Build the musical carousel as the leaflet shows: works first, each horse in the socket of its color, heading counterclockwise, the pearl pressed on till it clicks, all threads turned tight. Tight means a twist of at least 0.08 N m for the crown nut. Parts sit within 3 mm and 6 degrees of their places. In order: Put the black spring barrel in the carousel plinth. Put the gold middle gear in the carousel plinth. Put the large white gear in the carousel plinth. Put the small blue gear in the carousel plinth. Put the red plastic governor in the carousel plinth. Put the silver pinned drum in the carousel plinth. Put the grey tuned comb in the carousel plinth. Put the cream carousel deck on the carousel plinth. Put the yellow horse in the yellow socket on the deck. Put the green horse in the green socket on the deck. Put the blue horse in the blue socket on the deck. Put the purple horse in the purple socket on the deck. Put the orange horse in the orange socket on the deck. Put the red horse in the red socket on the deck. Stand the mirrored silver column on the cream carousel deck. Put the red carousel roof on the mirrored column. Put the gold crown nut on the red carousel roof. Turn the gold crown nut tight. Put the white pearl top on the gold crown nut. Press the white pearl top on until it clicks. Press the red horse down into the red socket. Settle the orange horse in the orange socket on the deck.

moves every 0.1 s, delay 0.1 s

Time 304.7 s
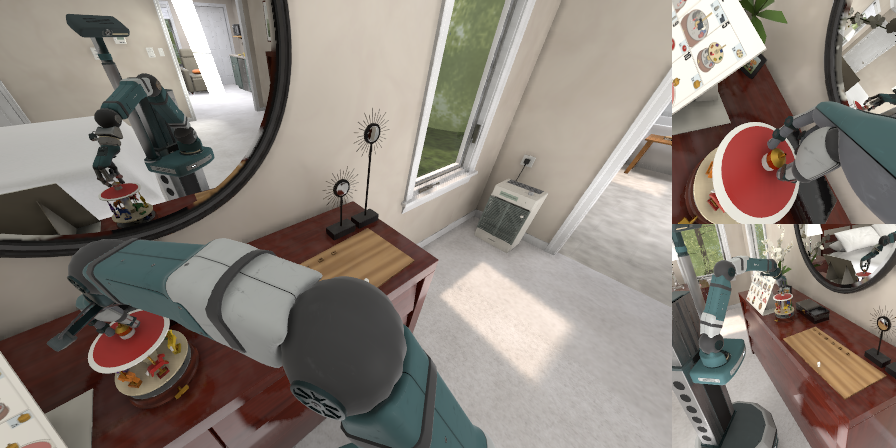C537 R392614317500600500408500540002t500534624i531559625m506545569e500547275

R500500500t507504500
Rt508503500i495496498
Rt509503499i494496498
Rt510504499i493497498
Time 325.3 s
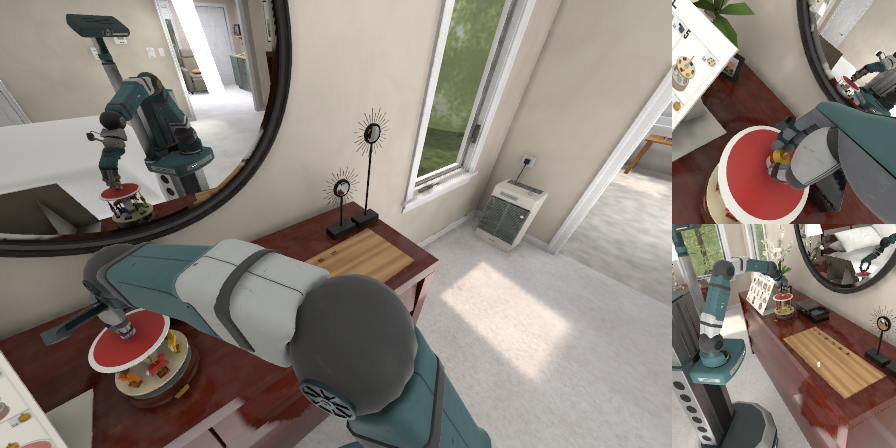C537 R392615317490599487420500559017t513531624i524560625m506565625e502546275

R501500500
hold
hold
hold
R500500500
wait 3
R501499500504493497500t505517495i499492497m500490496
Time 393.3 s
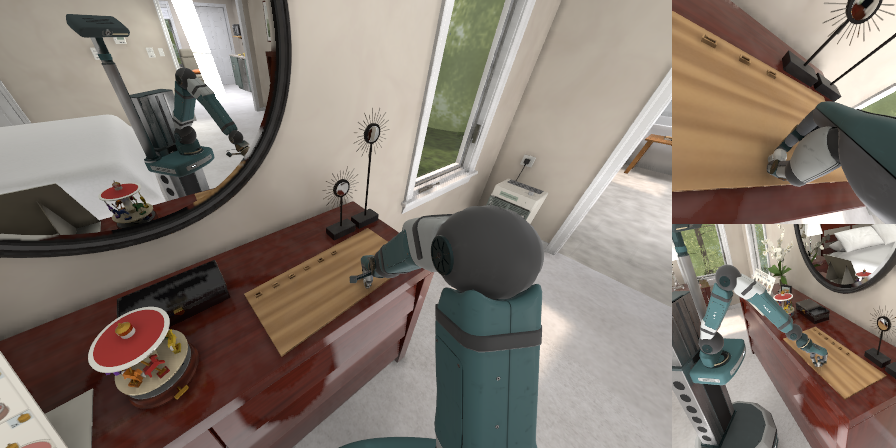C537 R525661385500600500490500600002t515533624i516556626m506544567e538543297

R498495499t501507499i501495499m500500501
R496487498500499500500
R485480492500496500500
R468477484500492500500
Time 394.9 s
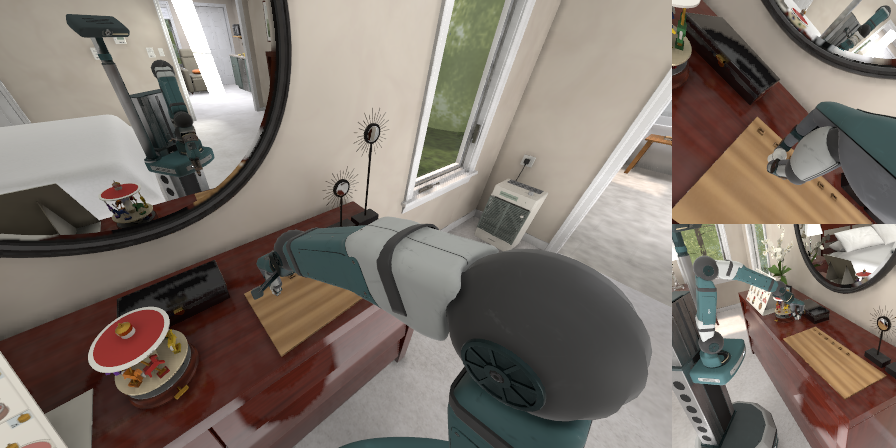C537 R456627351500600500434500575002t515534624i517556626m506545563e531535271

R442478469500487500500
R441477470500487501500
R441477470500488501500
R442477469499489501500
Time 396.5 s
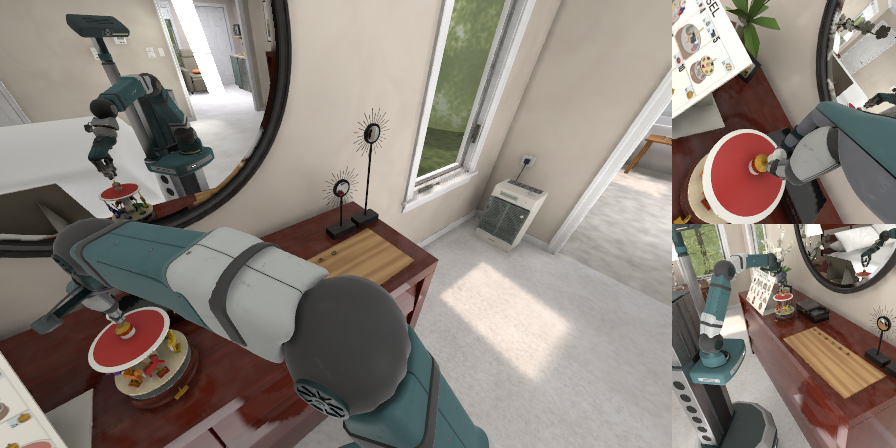C537 R392605319500600500408500540003t516533625i516556626m506545564e501546275

R499501499
R499502499500500500500
R500504500
R500505500
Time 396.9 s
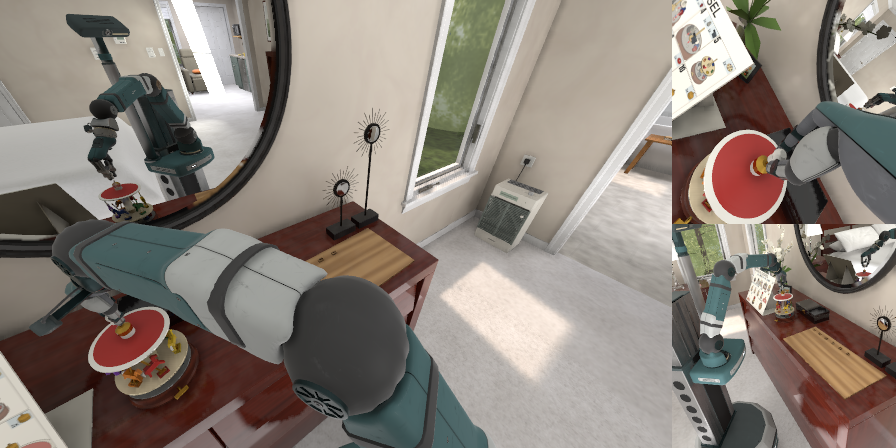C537 R392606318500600500408500540002t516533625i516556626m506544567e501546275

R500505500
R500506500
R501506500
R501504500
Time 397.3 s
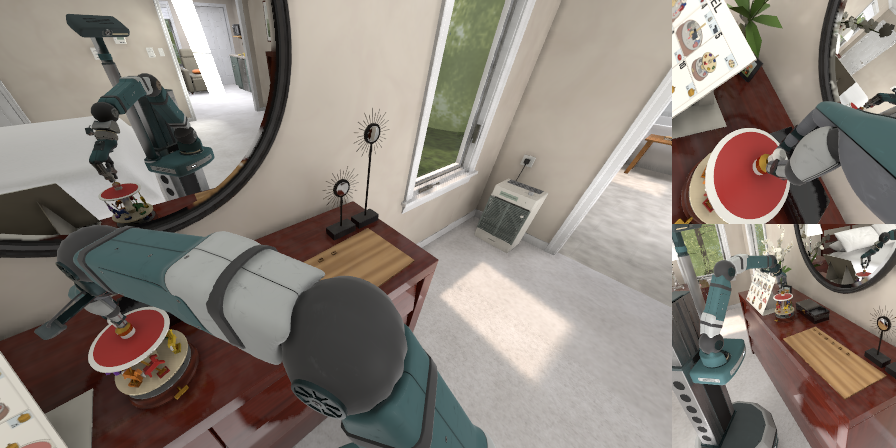C537 R391608318500600500408500540002t516533625i516556626m506544567e501547275

R500501500
hold
hold
Rt500503499i500497499
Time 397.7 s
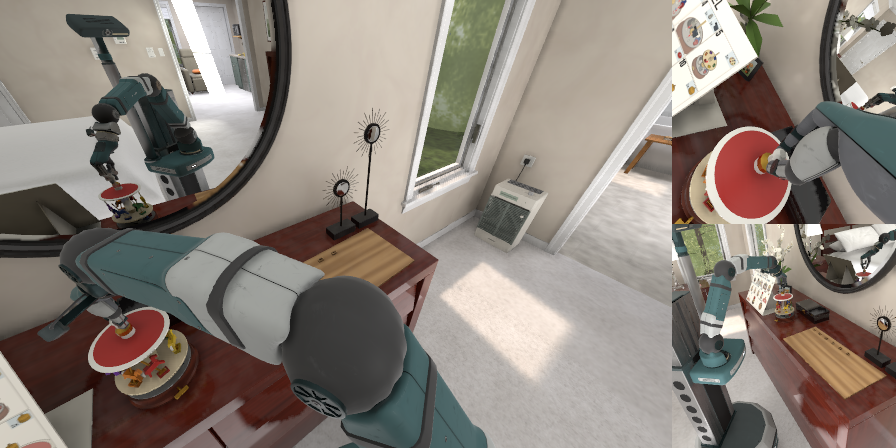C537 R392609318500600500408500540002t516533625i516556626m506544567e500547275

Rt500501500i500500501
Rt500498500i500502500
Rt500496500i499504500
Rt500491499i499513499m500500502
Ri499510499
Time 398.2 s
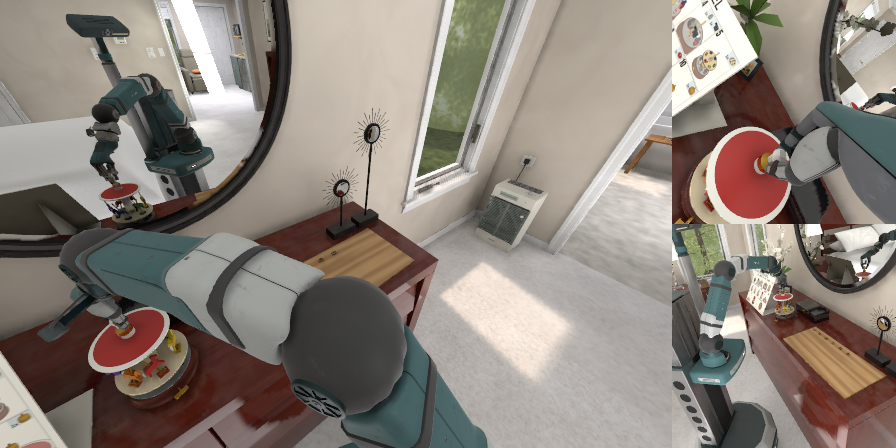C537 R392609318500600500408500540004t515532625i516558627m506544567e500547275

Rt500498500i500506499m500500502
Rm500500502
Ri500499500m500500502
Rm500500502
Rm500500502
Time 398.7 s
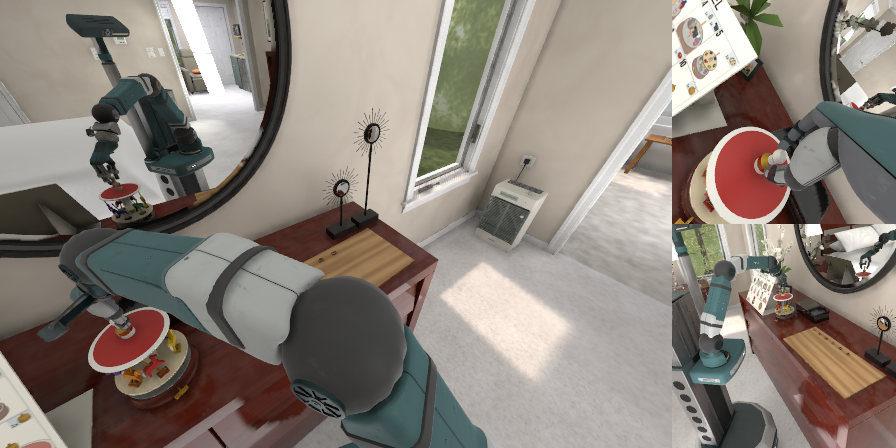C537 R392609318500600500408500540014t516527625i515567626m506544571e500547275

Rm500500502
Rm500500502
R500496500m500500502
R500488500m500500502
R501482500
R501481499
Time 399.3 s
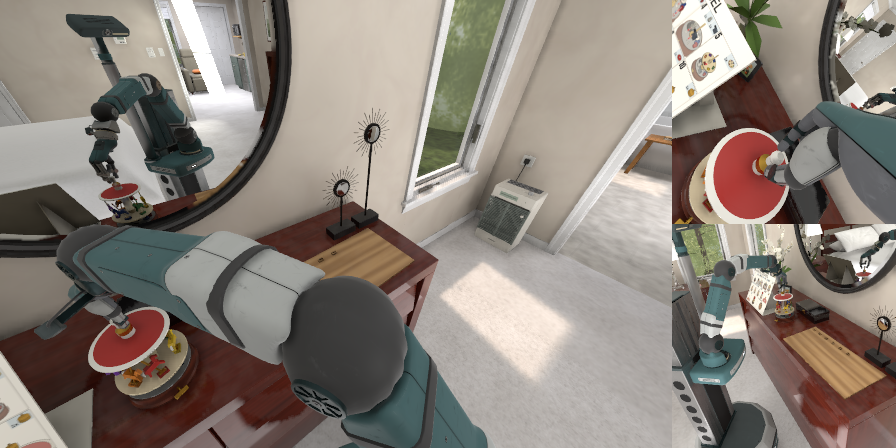C537 R391607318500600500408500540014t516527625i515567626m506543573e501547275

R500485499
hold
hold
hold
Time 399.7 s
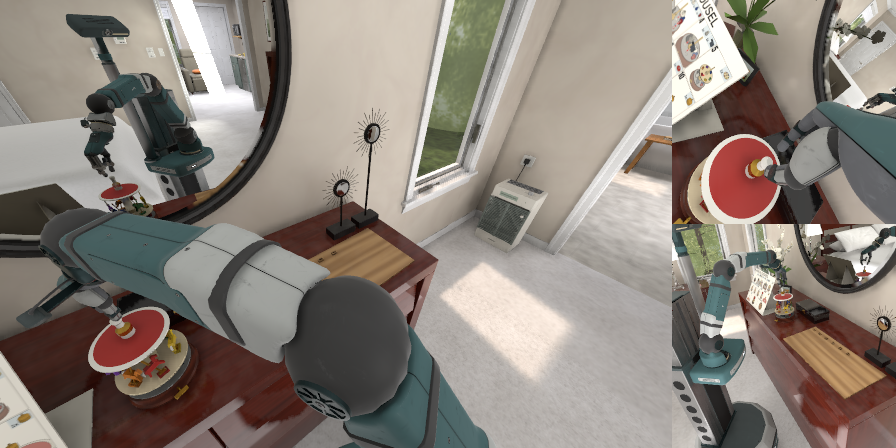C537 R391601318500600500408500540013t516527625i515567626m506543574e501546275

Rt499506500i500494500
hold
Rt500505500i501494500
Rt500505500i501494500
Rt500505500i500494500
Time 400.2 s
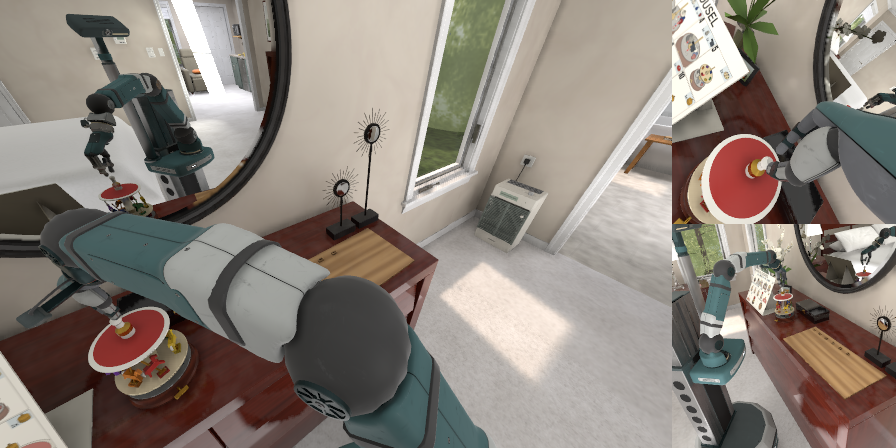C537 R392601318500600500408500540006t515532625i515561626m506543574e501546275

Rt500505500i500495500
Rt500503499i500496499
Rt501507498i502492498m500500498
Rt500501500i500500499m499500500
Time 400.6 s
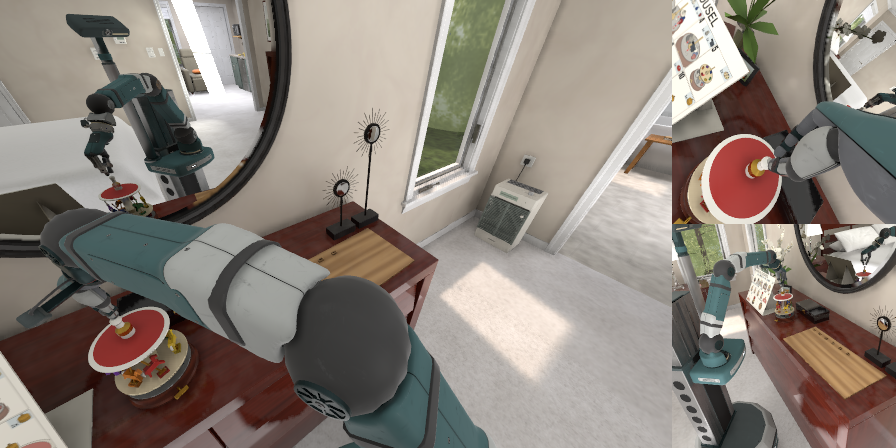C537 R392601318500600500408500540000t515537625i516555626m506543574e501546275

Ri500502500m500500501
Rm500500501
hold
R500501500
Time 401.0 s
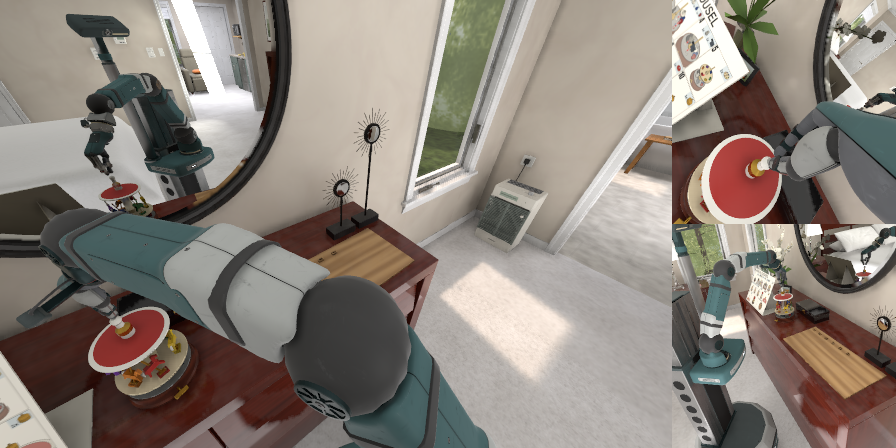C537 R392601318500600500408500540000t515538624i517555625m506543574e501546275

R500504500
R501507500
R501506500
R500505500
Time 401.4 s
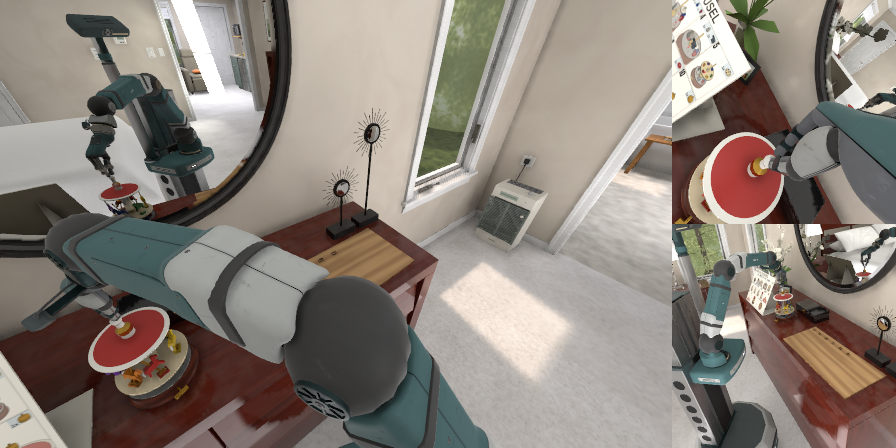C537 R392603318500600500408500540000t515538624i516555625m506544574e501546275

R500505500
R500506500
R500508500
R500509500
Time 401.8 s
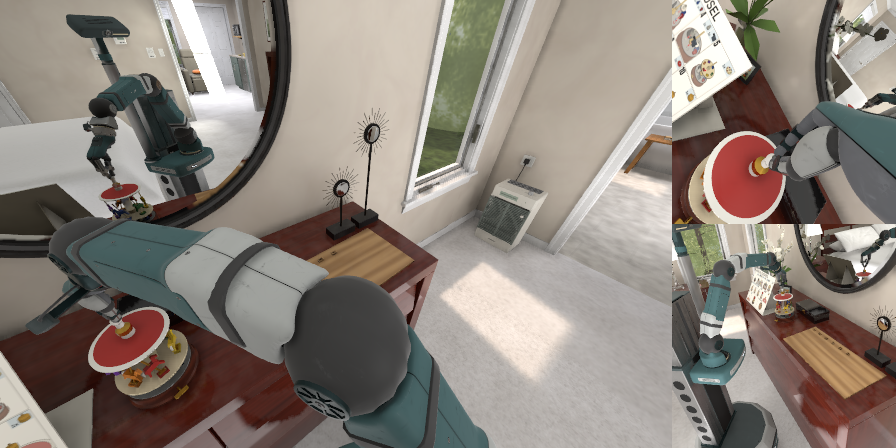C537 R391604318499600500408499540000t515538624i516555625m506544574e501546275

R499510500i499500501
R499511500
hold
Rt501500500i500499500
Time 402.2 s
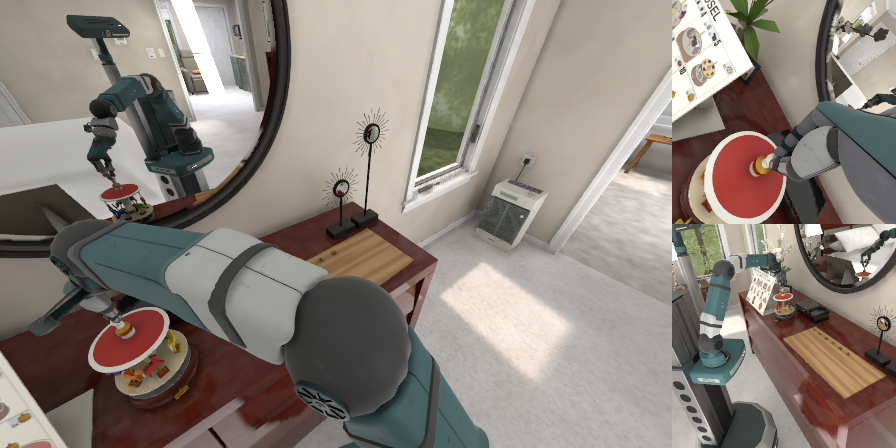C537 R391605318499600500408499540000t514538624i516556626m506544574e501546275

hold
hold
Rt502500500
Ri500500499
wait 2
R500501500t502487500i499513499
R500492500500499499500t502472500i498528498
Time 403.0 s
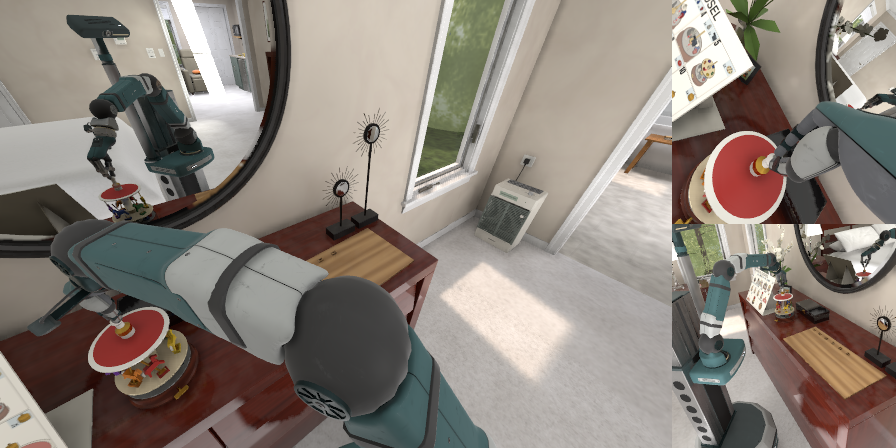C537 R391605318499600500408499540000t515538624i516556625m506544574e501546275

R502484502503497501500t502463499i499536497
R506480503507495504500t500479500i500520500
R512490505513491507500t499494499i501505501
R516501507520487510500t499503500
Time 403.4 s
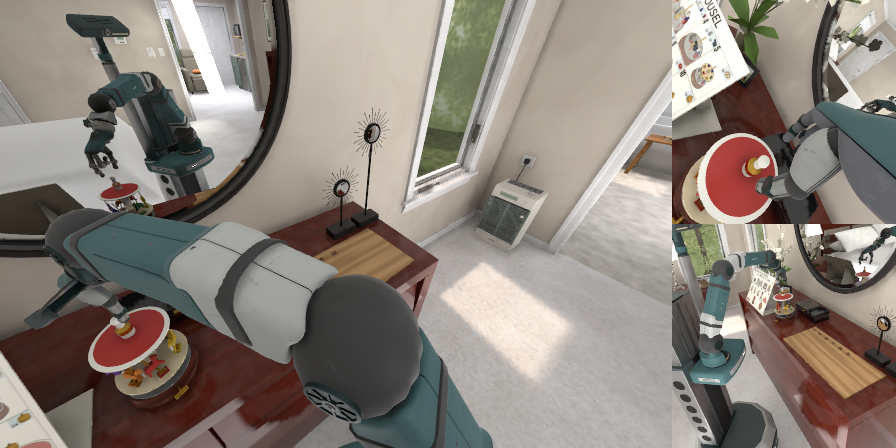C537 R393599319497600505407495536045t517506624i515588623m506544574e504545274

R519508508524486511500t499503500i500497501
R519511509526487510500
R519513510527488509500
R519514510527490508500i500499500
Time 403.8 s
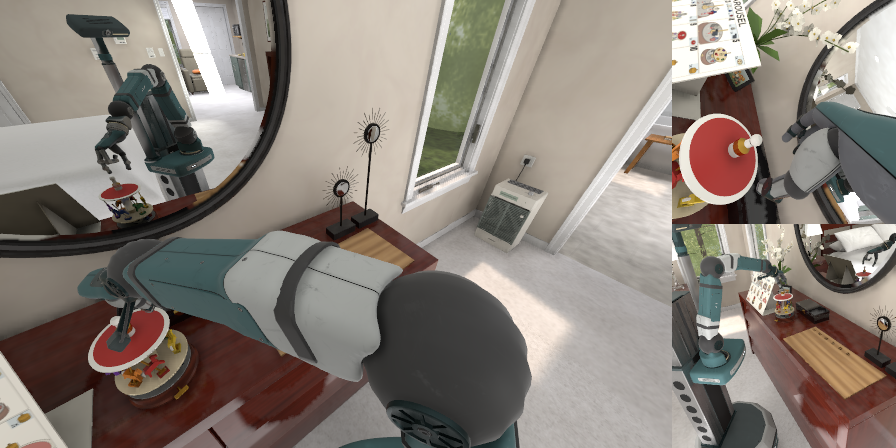C537 R399601323478591535404473511041t516509624i515585625m506544574e517538269

R519515510528492508500
R518515510529493508500
R517515510529495507500
R517515511529497507500
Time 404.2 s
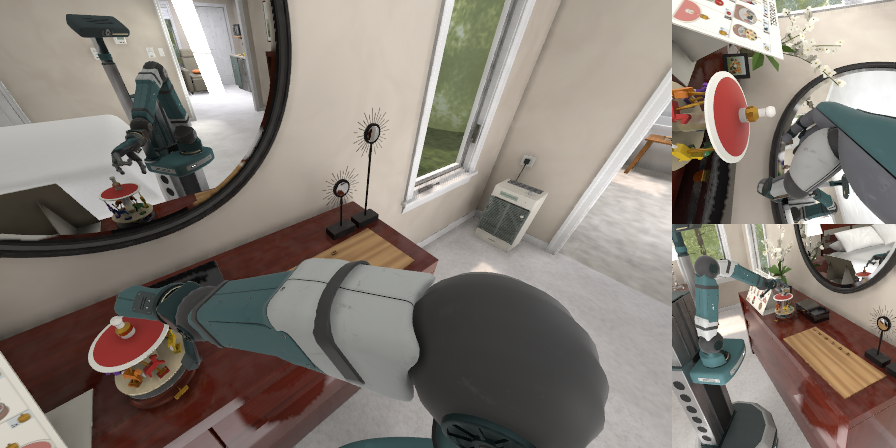C537 R406606328464569562408463487040t515509624i515584625m506544574e522536267

R516515511529499506500
R514514510526500505500
R510510508519501504500
R507507506513501503500
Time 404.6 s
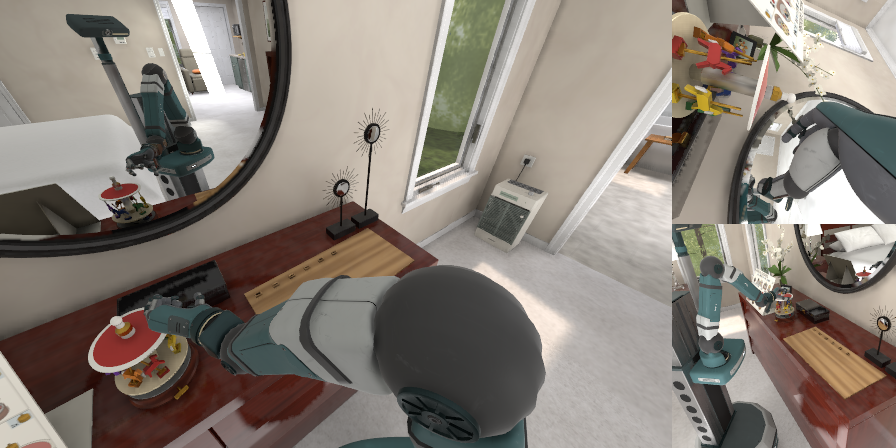C537 R414612333456529585412466466040t515509624i515584625m506544574e517539271

hold
R502501502502500500500
R501500501
R500500501500500500500
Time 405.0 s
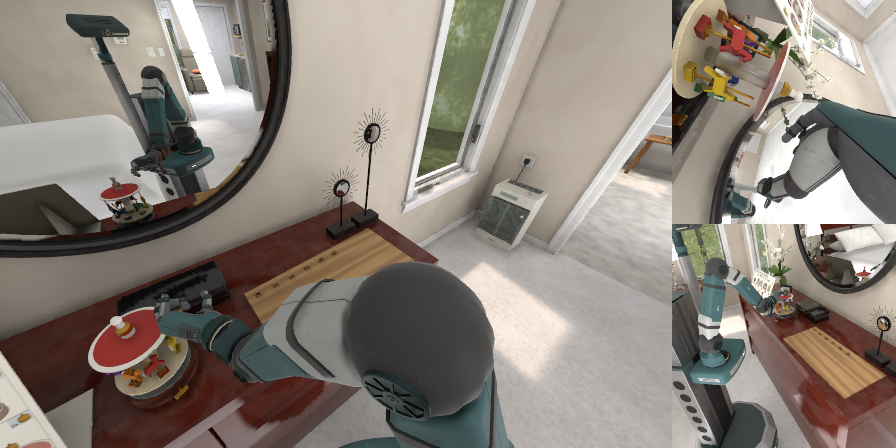C537 R416613334456518588413468463040t515509624i515584625m506544574e513540273

hold
hold
R501500498495500502500t500511500i500488500
R501501496490499505500
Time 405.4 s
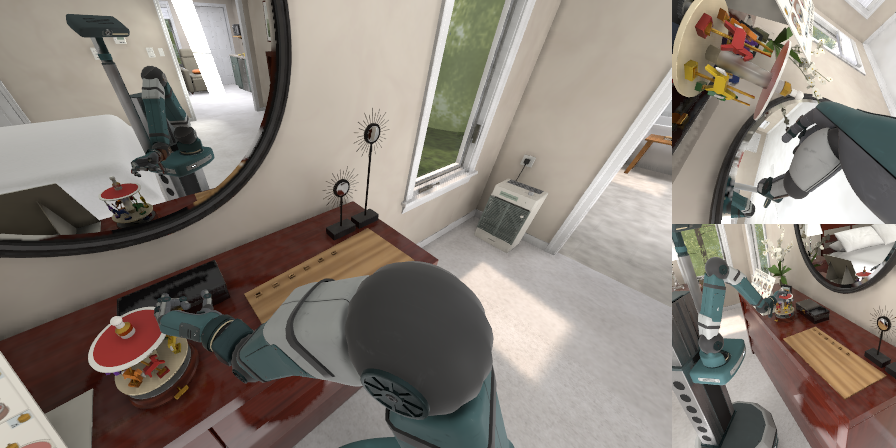C537 R416613335456517588413468463040t515509624i515584625m506544574e513540273

R502502494484499509500t500511500i500488500
R503503493478499511500t500509500i500488500
R504504492474499513500t500509500i500489500
R504504491472499514500t500509500i500495500
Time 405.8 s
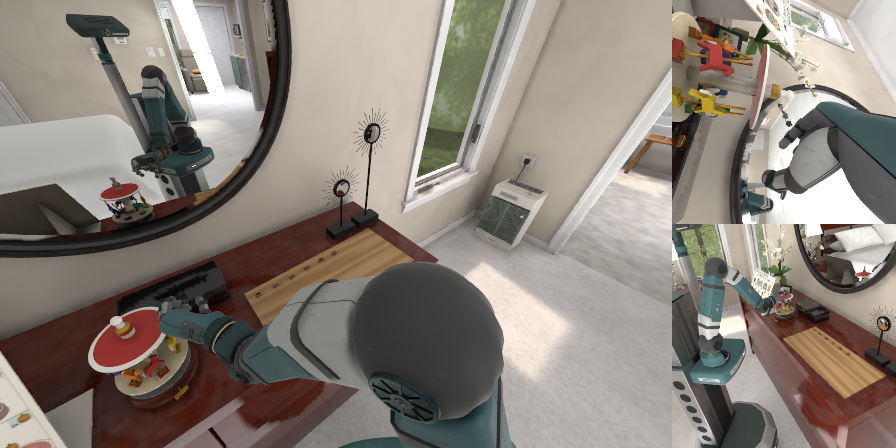C537 R416615332452532582418450472021t515521624i515570625m506543574e515540273

R504505491472499514500t500503500
R504505491472499514500t500503499i501495499m500500499
R504505492472500515500t500504500i500497500m500500501
R504505492473500515500t500503499i500497499m500500499
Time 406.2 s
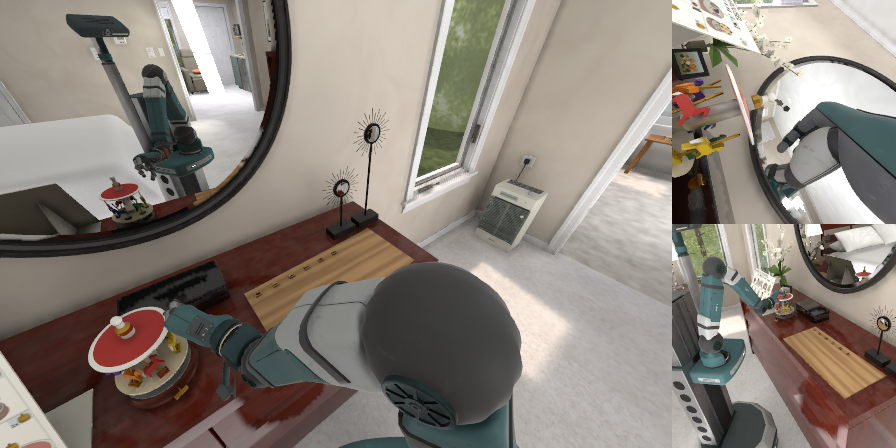C537 R418617328444550566430429494011t515528624i515565625m506543574e516539272

R504506492473500514500t500506499i500495499m500500498
R505506492472500514500t500501500i500499500m500501500
R505506492472500515500t500503499i500497499m500500499
R504507492472500515500t500497501i500503501m500500502
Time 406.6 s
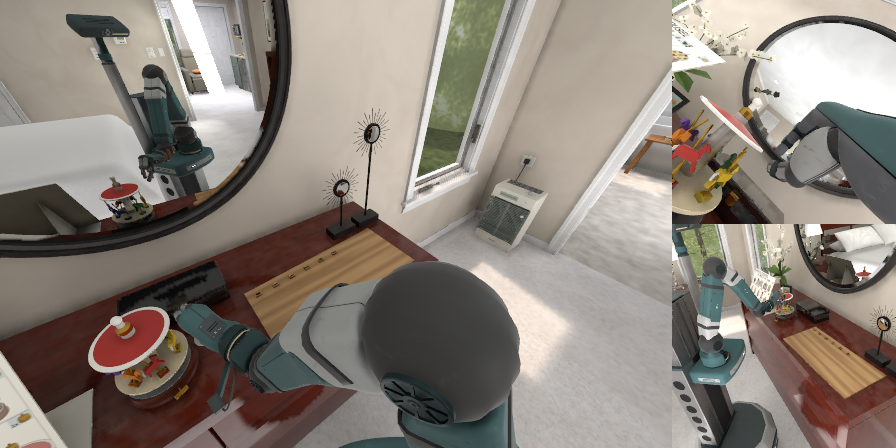C537 R419620323429559539450419531003t516533623i516559624m506544573e516539272

R504508492472500515500t500499501
R504508492473500514500m500500501
R504508491473500514500
R504508491472500515500
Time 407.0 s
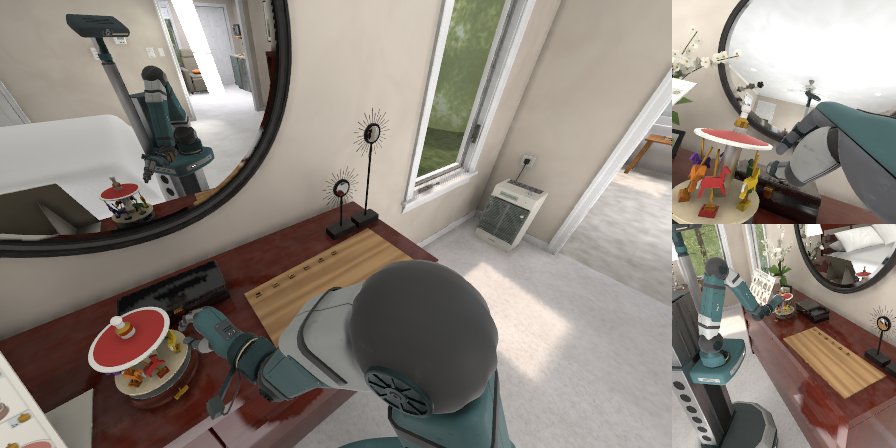C537 R420623318416553514467430563006t515532624i516561625m506544574e513540274

R503509492472499515500
R501509492472499514500
R497509493472499514500
R492508494472498514500
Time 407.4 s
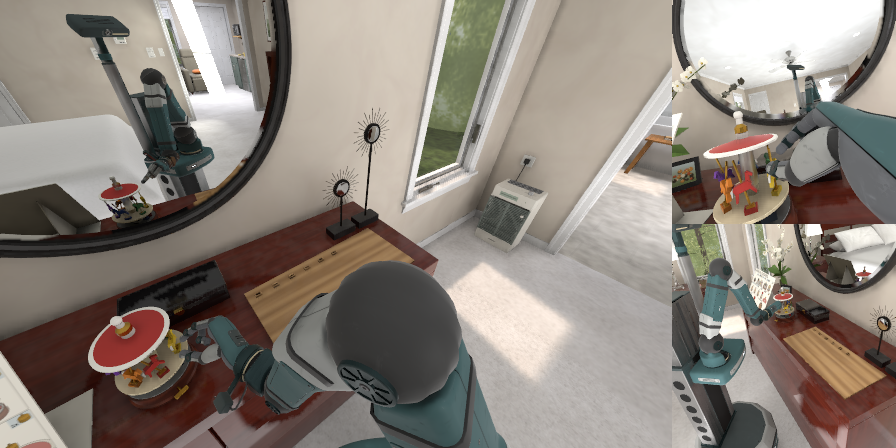C537 R421626314407537497478453585006t515532625i516561625m506544574e509543276

R484508496473498513500
R479508497476498511500
R480506499482498508500
R484504500488499505500
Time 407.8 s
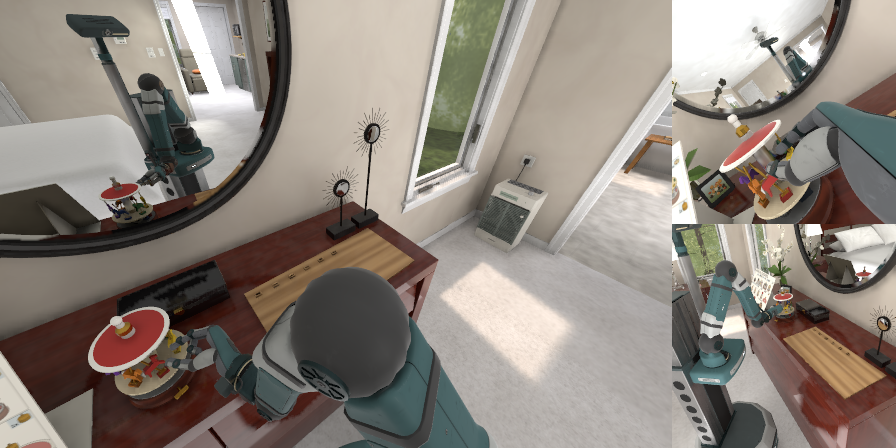C537 R415629311402510482481491598006t515532625i516561625m506544574e501547278

R491502500494499503500
hold
hold
hold
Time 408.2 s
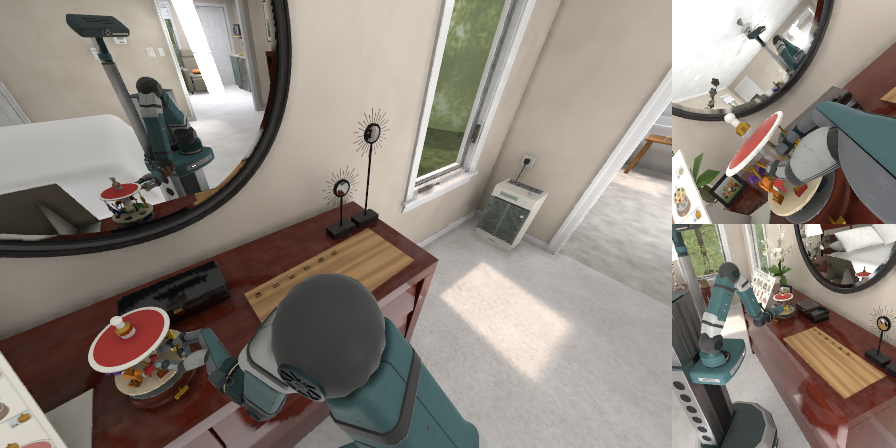C537 R410630311402503480480501598006t515532625i516561625m506544574e497549279

R494500500t499499500i499502500
R488500499500499500500
R488500498500499499500t500499500
R489499498500499499500
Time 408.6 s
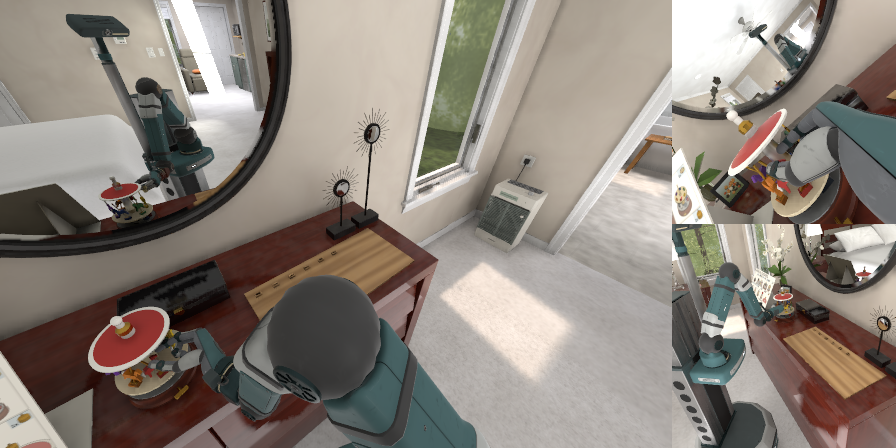C537 R407630311402503479479501598007t515531625i515563625m506544574e497550279

R490499498500499500500
R489500497500499500500
R490500497500499500500
R492500498500499500500
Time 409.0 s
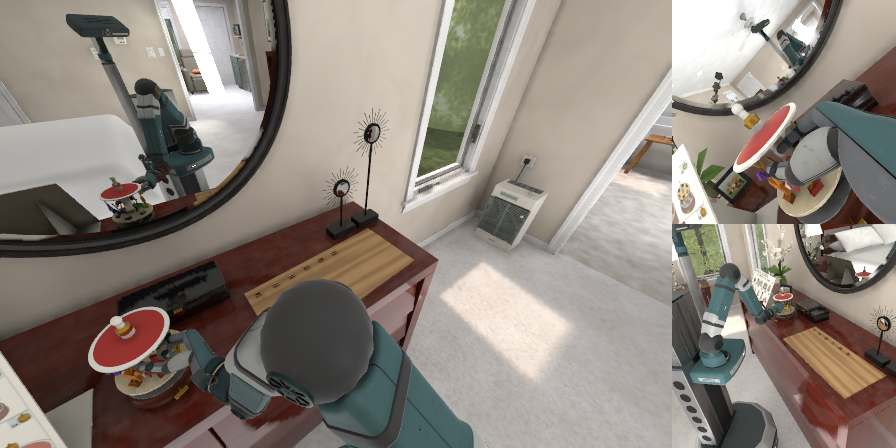C537 R403630310403504477477501597007t515531625i515563625m506544574e495551278

R495500499
hold
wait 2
Rt500506500i501495500
hold
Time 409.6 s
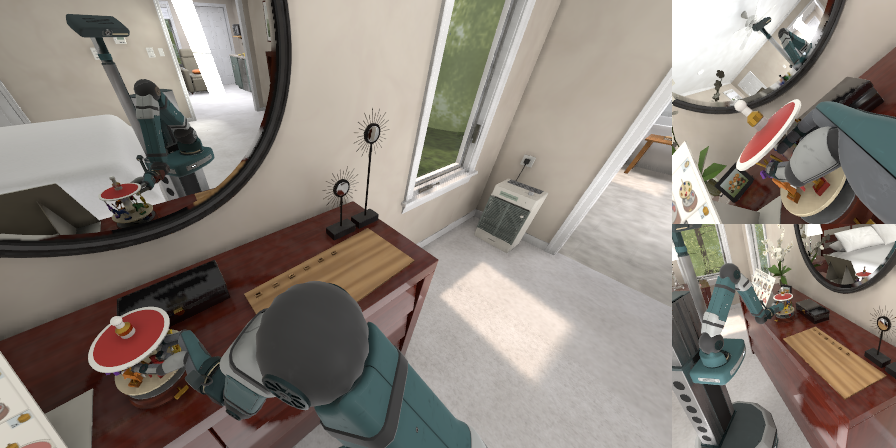C537 R400630309403504476476501597007t515531625i515563625m506544574e494552278

Rt500506500
Rt500505500i500495500
Rt500505500i500495500
Rt500505500
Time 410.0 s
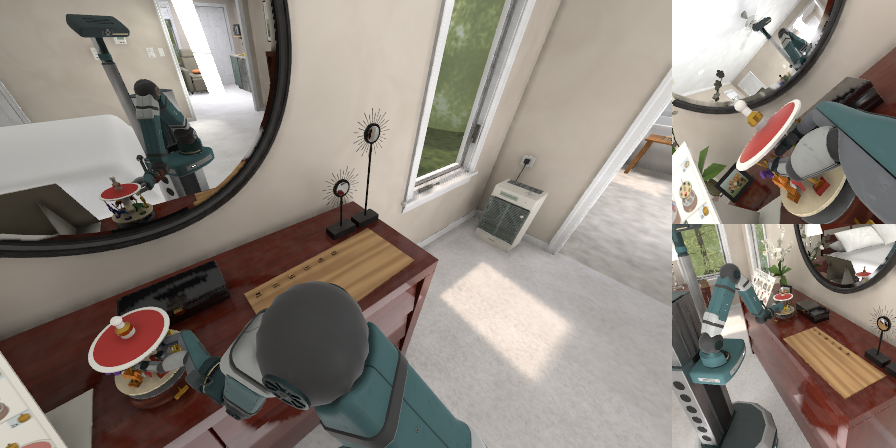C537 R400630309403504476476501597000t515537625i516558626m506544574e494552278

Rt500502500i501495500
Rt500505498i501496498m500500499
Rt500508497i501493497m500500497
hold
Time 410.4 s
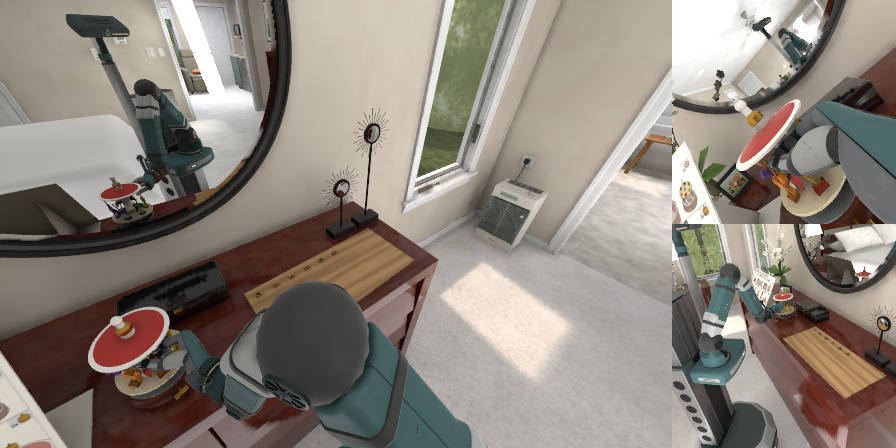C537 R400630309403504476476501597000t515539625i516554626m506544574e494552278

Rt501509497i501493498m500500497
Rm500500497
Rm500500497
Rm500500497
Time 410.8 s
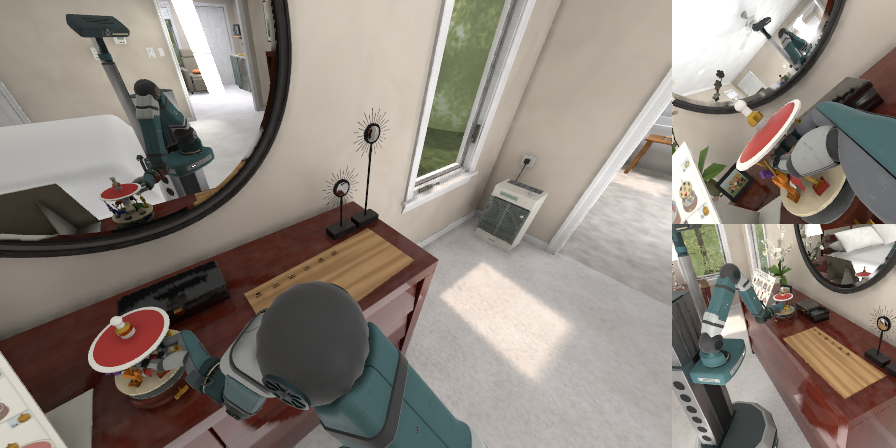C537 R400630309403504476476501597000t515541624i516554626m506544570e494552278

Rt500506498i501495498m500500497
R501500501t500505499
R503500501
R505499501m500500501
